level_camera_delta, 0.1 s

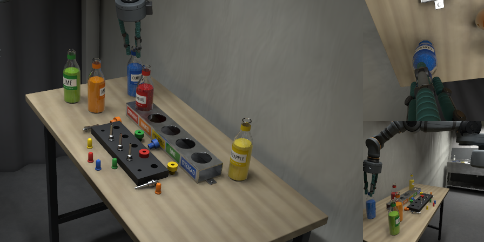R -104 706 1731, 11 98 16, -44 19 -88, 31. Camera 883, 4 49 87, 100 -9 0

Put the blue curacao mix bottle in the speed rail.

R495500492496500502499
